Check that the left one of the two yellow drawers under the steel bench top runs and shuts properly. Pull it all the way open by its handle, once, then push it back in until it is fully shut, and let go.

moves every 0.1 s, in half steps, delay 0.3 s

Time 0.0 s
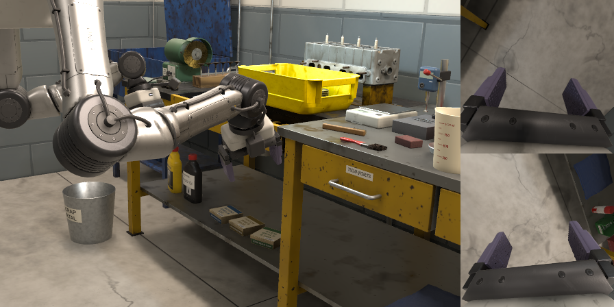C516 R513587538515589543592471528094e450552459 L451590625533592480456496410094e360572614

hold
B500499504
B500497513
B500495526
B500493539
B500490551
B499488561
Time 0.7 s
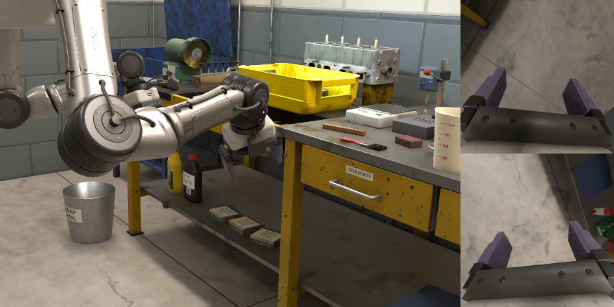C516 R514587541514589543591471530094e452552460 L450590626534592481458496409094e360572613

B498486568
B498485574
B497484577
B496485578
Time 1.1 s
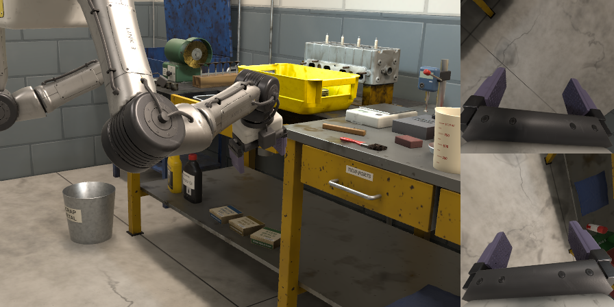C516 R517587557507589545585471544094e467552466 L441590631537592486473496404094e354572605

B495486576
B494487571
B494488565
B495490556
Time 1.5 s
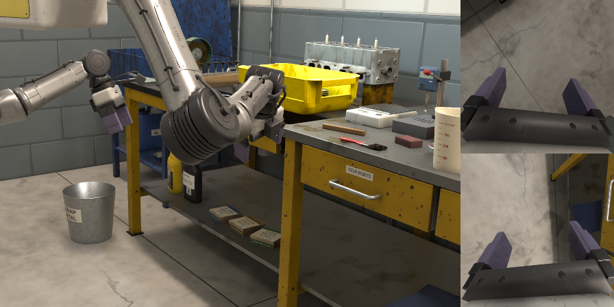C516 R517587579497589545573471562094e488552480 L426590634539592495495496400094e347572590

B496492546
B497494534
B497497521
hold
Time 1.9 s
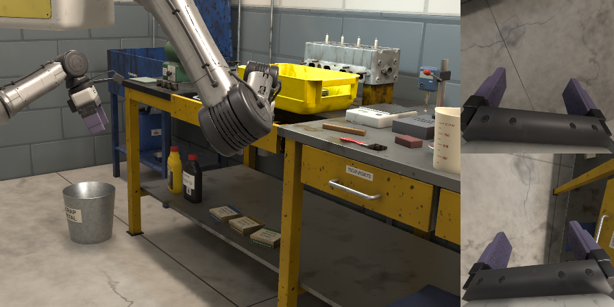C516 R512587596489589544560471574094e503552494 L412590633539592502513496401094e343572575

hold
hold
hold
hold
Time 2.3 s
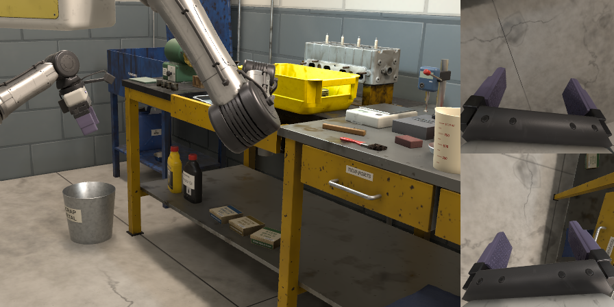C516 R509587600486589543556471577094e507552500 L408590632539592504518496402094e342572569

hold
R500504500 L500504500
R500516500e500516500 L501516502e500516500
R500532500e500534500 L500532500e500534500
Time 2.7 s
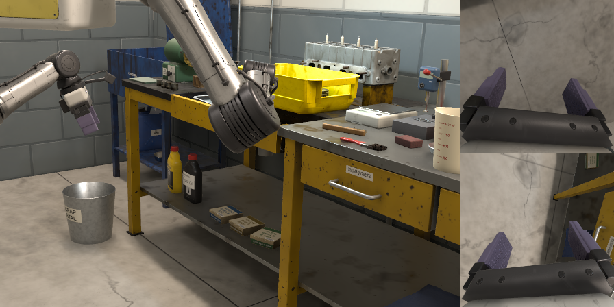C516 R510587600486589543557471577094e507552499 L408590633539592504518496402094e342572570

R500546500e500544500 L499546498e499544498
R500552500e497544499 L500552500e498542496
R500548500e497542499 L500548500e499542498
R500544500e498542501 L500544500e500542500
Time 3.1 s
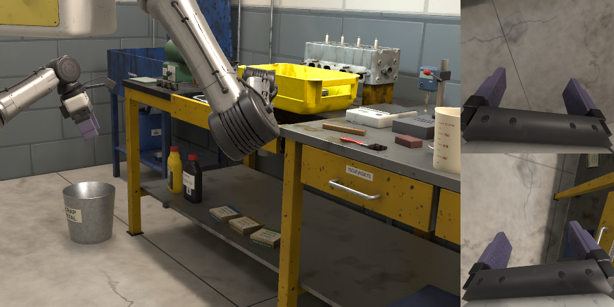C516 R510592600486589543557471577094e507556499 L408595633539592504518496402094e342575570

R500540500e500542500 L500540500e500542500
R500542500e500542500 L500542500e500542500
R500542500e500542500 L500542500e500542500
R500540500e502542499 L500540500e500542500
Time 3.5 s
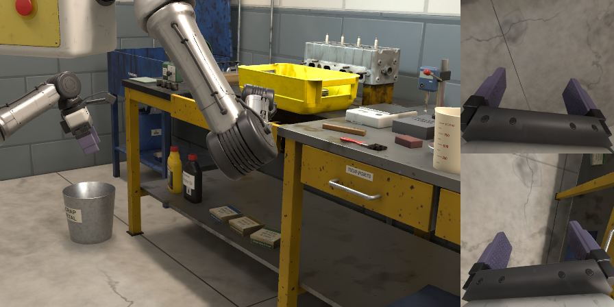C516 R510602601486589543556471577094e506565499 L408605633539592504518496402094e342584569

R500532500e504540500 L500532500e502542504
R502516499e504528500 L500516500e502530504
Re503512501
hold
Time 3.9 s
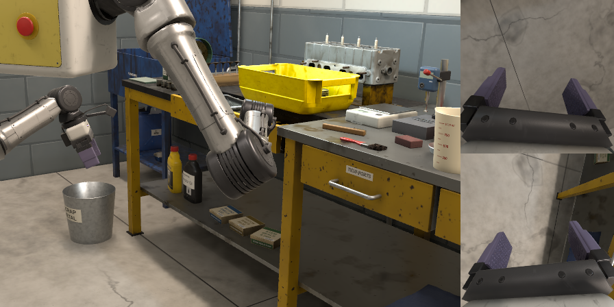C516 R510611601486589543557471577094e506574499 L408614633539592504518496402094e342593569

R498502501
hold
R500502500500500500460
R511500504499502498460
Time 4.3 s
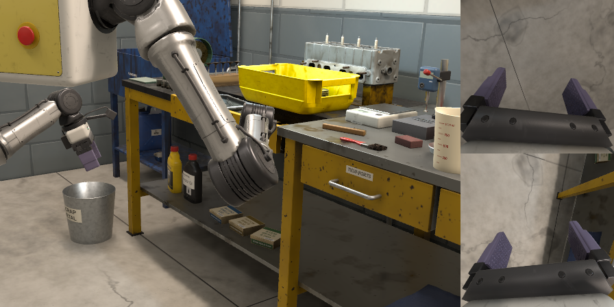C516 R510612600486589543557471577094e507577499 L408615633539592504518496402094e342597570

R525498511500504496460
R553498524498510490500
R583500537497516484500
R600498544496520482460
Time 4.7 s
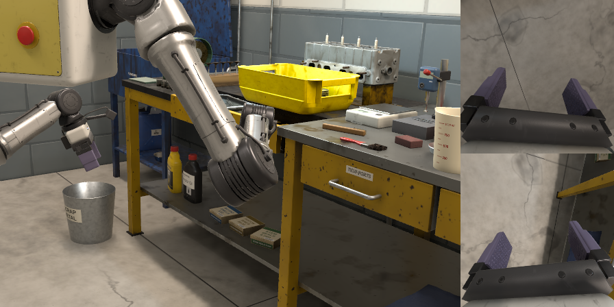C516 R511612601487589543557471577094e507578500 L408615633539592504518496402094e342597570

R604498544497522479460
R603498543497522479460
R603500543497520479468e527494558
R604500544499520478500e525492559
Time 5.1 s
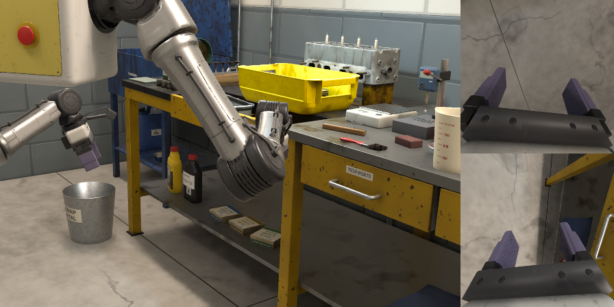C516 R528611609502591542562466571064e511578508 L408615633539592504518496402094e342597570

R604502544499522478500e520494561
R602506543500522480500e515494566
R600508544500520480500e512494569
R592512541502518479500e509494566
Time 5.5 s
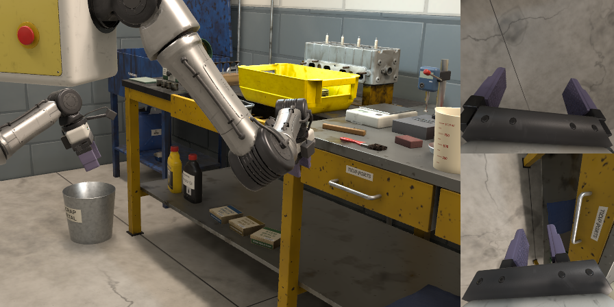C516 R551611618522590539566457561029e516577520 L408615633539592504518496402094e342597570

R579518538501516482500e504494562
R556520527500512487500
R534518517500508491500
R514514507500504496500
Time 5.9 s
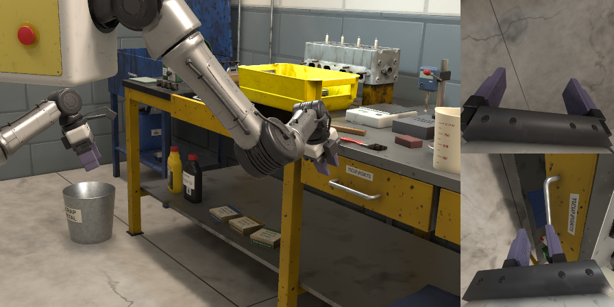C516 R571614627539585534568448552028e519576535 L408615633539592504518496402094e342597570

R503506503501502497500
R500500500
hold
hold
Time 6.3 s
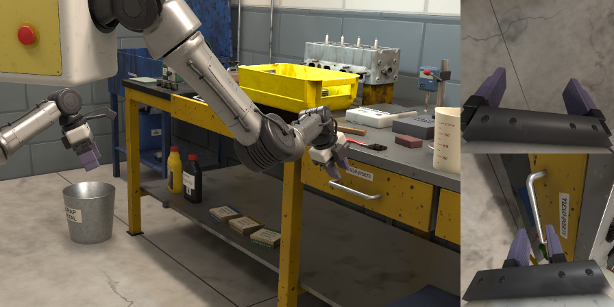C516 R577617630545583532568445548028e519575542 L408615633539592504518496402094e342597570

R503506503
R509516505
R516532510
R522544514
R525550517
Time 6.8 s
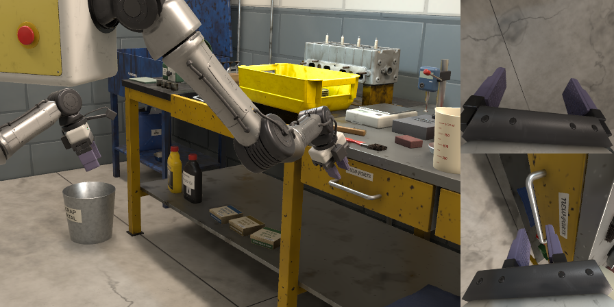C516 R578617630546583532568444548028e519575543 L408615633539592504518496402094e342597570

R526552519
R524546518
R519536513500500500472
R513524509
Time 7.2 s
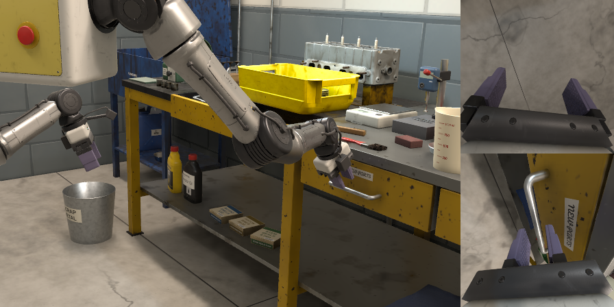C516 R582626633545583532568444548028e518575549 L408615633539592504518496402094e342597570

R510516507
hold
hold
hold
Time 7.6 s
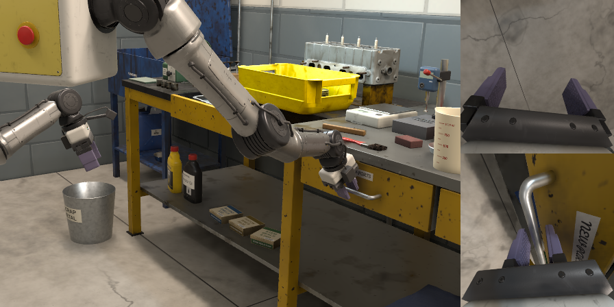C516 R586634636545583532568444548028e518572559 L408615633539592504518496402094e342597570

hold
hold
hold
R496502495
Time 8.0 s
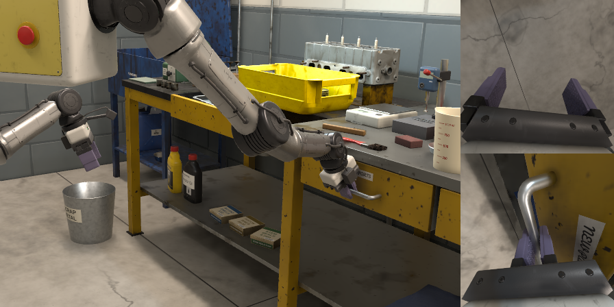C516 R587634637546583533567444548012e518572560 L408615633539592504518496402094e342597570

R487504491
R473504479
R454506468499502503500
R438508456497500503500e488528431
R431510450e486528427
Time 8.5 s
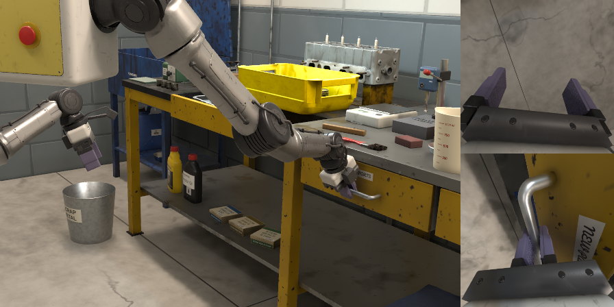C516 R587634636546583533567444548012e518572559 L409615633539592504518496402094e342597570

R431510450498500505500e482526429
R433510451e481524434
R433510451496500506500e482520438
R431510450
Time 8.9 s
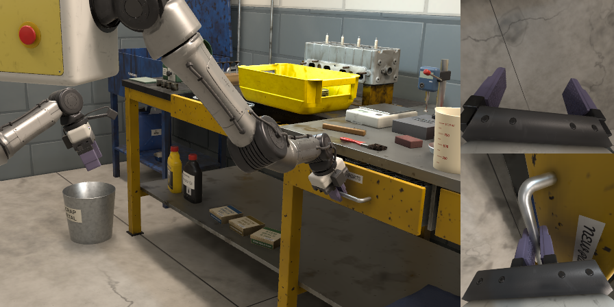C516 R577634630546583532567444548012e515577547 L409615633539592504518496402094e342597570

R430510449496500506500
R428510449
R430510449496500506500 L493502494
R430510449
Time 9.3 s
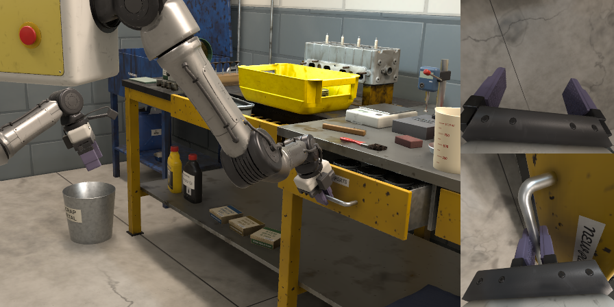C516 R566634622545584531568445549012e511582535 L409615633539592504518496402094e342597570

R430510449e477506445
R427510448496500506500e477504447
R427510448e474506448
R427510448496500506500e472506449
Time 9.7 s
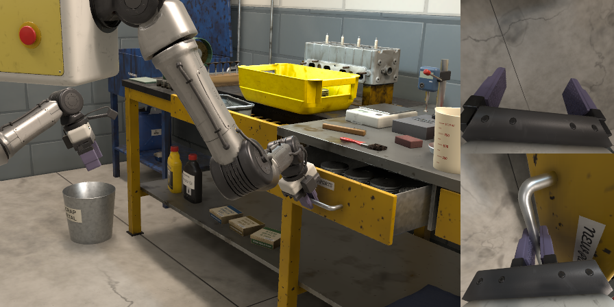C516 R555634614544585530569447549012e506584524 L409615634539592504518496402094e342597570

R427510448e470504450
R427510448496500506500e468502451
R427510448497500508500e469502453
R427510448e467500453
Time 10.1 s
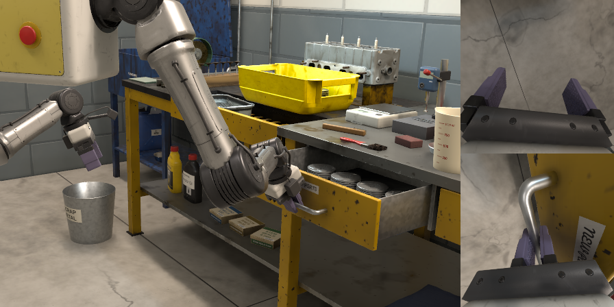C516 R544634606543585529569448550012e502585514 L409615633539592504518496402094e342597570

R427510448e467498452
R427512448496500506500
R427510448497500508500
R431510450
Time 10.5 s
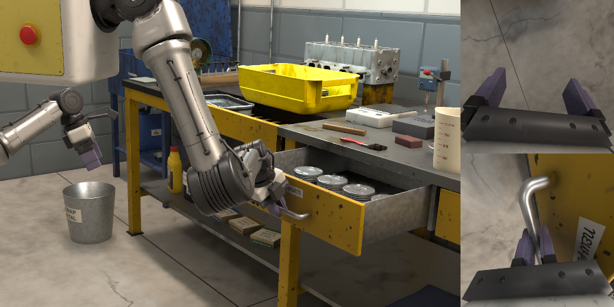C516 R533634598542586529570449550012e496586505 L409615633539592504518496402094e342597570

R437510454
R444510460496500506500e477494469
R454510466e484494474
R460510470498500505500e485496478
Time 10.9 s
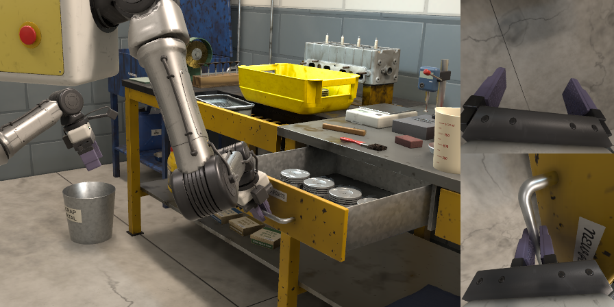C516 R522634590541587528571450551012e489585497 L409615633539592504518496402094e342597570

R466510474e485496483
R467512476e487496486
hold
hold
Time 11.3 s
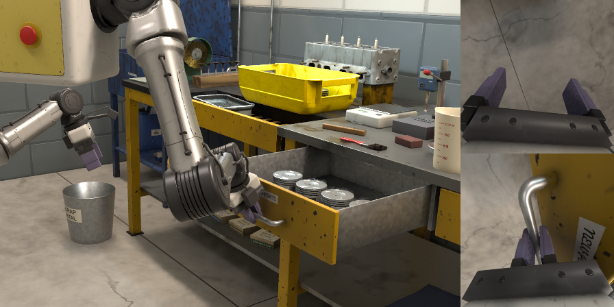C516 R517634587540587528571451551012e486584493 L409615634539592504518497402094e342597570

hold
hold
R471508480
R480506485
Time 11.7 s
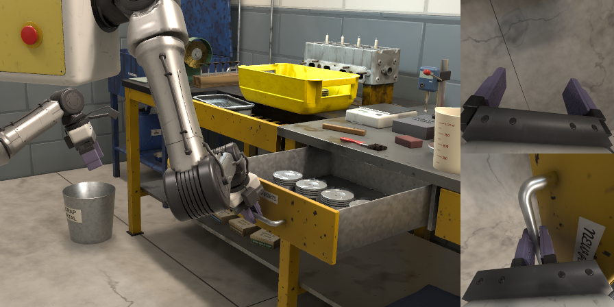C516 R517634587540587528571451551012e485584492 L410615634539592504518497402094e342597570

R493504494
R510500507
R532498522
R554496537502500499500e536504536
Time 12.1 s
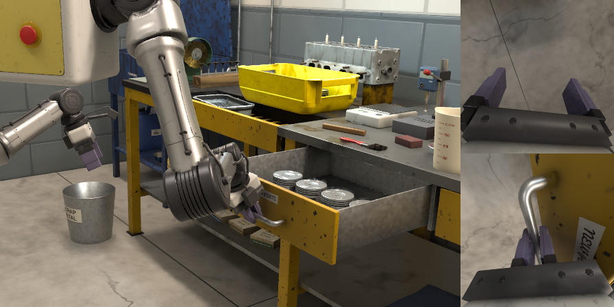C516 R517634587540587528571451551012e486584493 L409615633539592504518496402094e342597570

R574494551e542502542
R581494557505502496500e539502546
R578494554504502494500
R571494549504502494500
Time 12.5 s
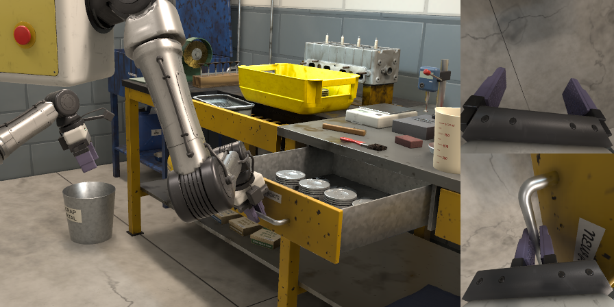C516 R521635590538589527572454552012e490585497 L407616632539592504518496402094e342597570

R568494548504502494500
R569494550
R573494552504502494500
R573494552e533494547
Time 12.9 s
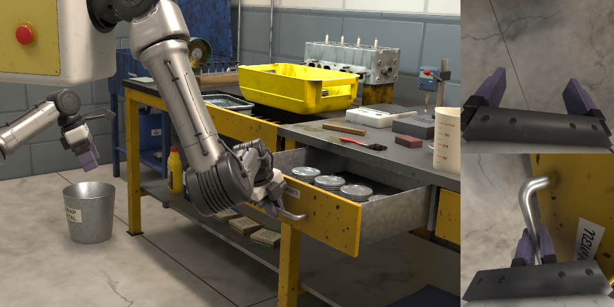C516 R533635598539588527571453551012e497585506 L407615632539592504518496402094e342597570

R572494551505500496500
R569494550505500496500
R569494550504500494500
R569494550504502494500
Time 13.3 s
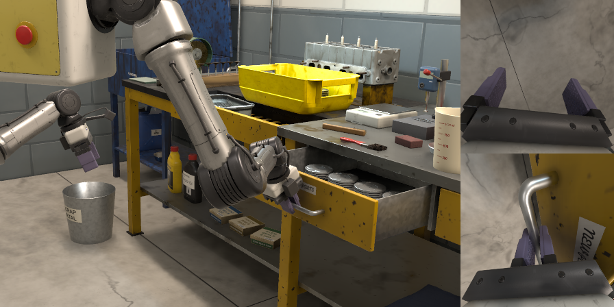C516 R544634606540587528571451551012e502585515 L407615632539592504518496402094e342597570

R569494550
R569494550505502496500
R569494550e527486554
R568494548505502496500e525482554
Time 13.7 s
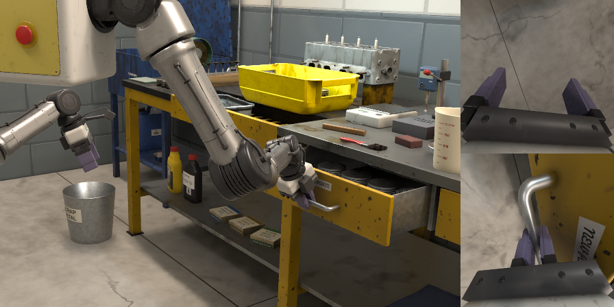C516 R555634614541586529570449550012e507584524 L407615632539592504518496402094e342597570

R568494548504502494500e522482558
R568494548
R568494548505502496500
R567494549
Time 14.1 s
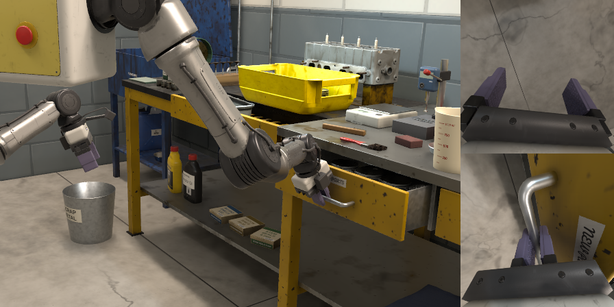C516 R567634622542585530569448550012e512581535 L407615632539592504518496402094e342597570

R565494545505502496500
R560494543
R553494537502502495500
R546494534
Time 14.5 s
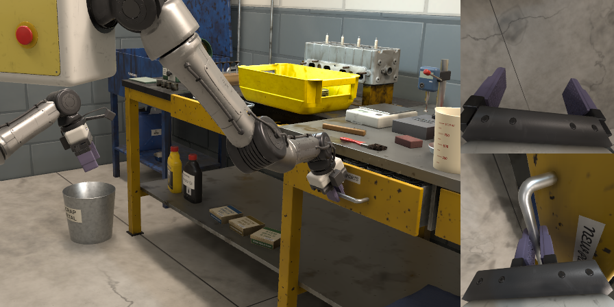C516 R578634630543585531569447549012e516577547 L407615632539592504518496402094e342597570

R541494527
R535494523
R529494520
R529492520503502497500
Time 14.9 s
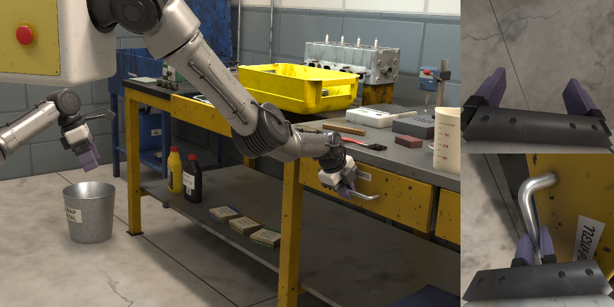C516 R586634636544584532568445549012e518572559 L407615632539592504518496402094e342597570

R529492520
hold
hold
R516496510503500497510
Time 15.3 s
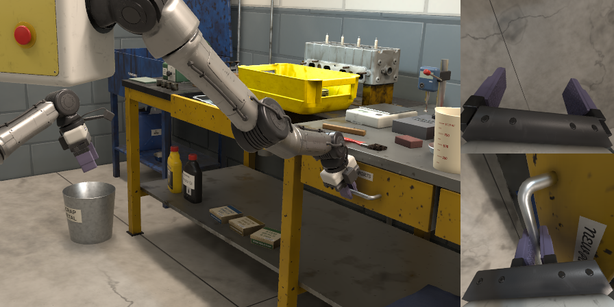C516 R587635637544584531568446549012e519569563 L407616632539592504518496402094e342597570

R503498503503500497516
R501500502
R500500500
hold
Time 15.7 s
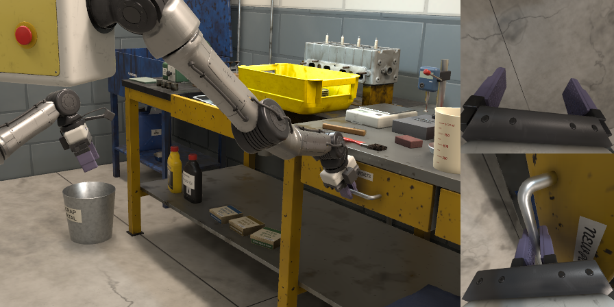C516 R587635637545584531568445549012e519570562 L408615632539592504518496402094e342597570

R497500499
R497490497
R490480493
R476466480499500503500
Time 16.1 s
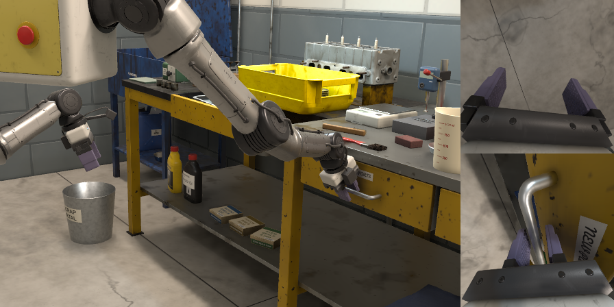C516 R587635636546583532568444548028e518571561 L408615633539592504518496402094e342597570

R462452469498500505540e506516431
R446444459498500505540e506516418
R437446454495500504540
R434458453495500504540
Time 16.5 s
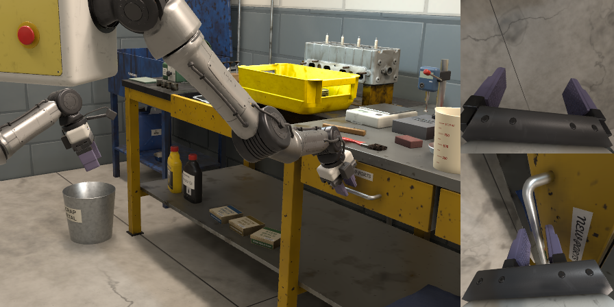C516 R583629634545584532568445549028e518573555 L408615633539592504518496402094e342597570

R439470458498500505540
R454484468497500503540
R473494479499500503537
R487498491
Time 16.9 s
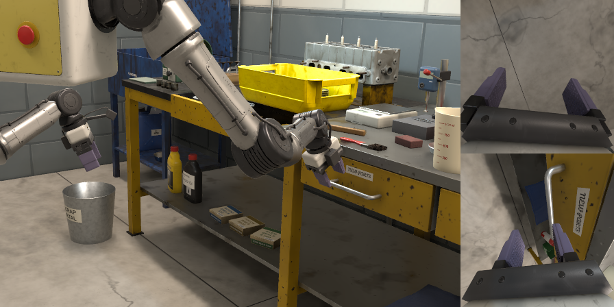C516 R570619625542586530570449550052e518577538 L408615633539592504518496402094e342597570

hold
hold
hold
hold
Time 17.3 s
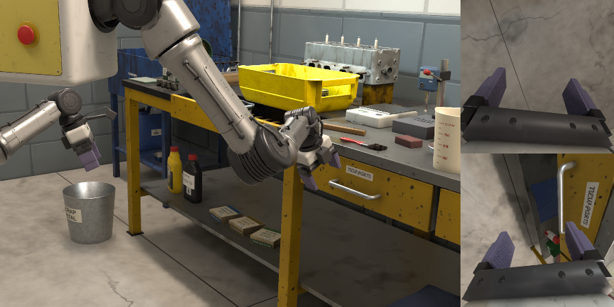C516 R565617621541586529571450550088e516578531 L408615633539592504518496402094e342597570

hold
hold
hold
hold
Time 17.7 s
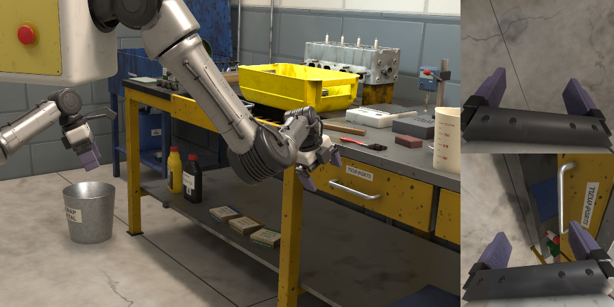C516 R565617621541587529571450550094e516578531 L408615633539592504518496402094e342597570

hold
hold
hold
hold
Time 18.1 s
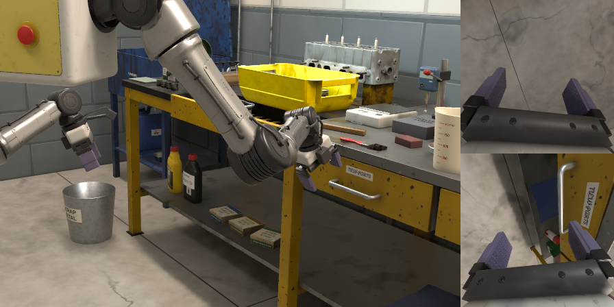C516 R565617621541587529571450550094e516578531 L408615633539592504518496402094e342597570

done
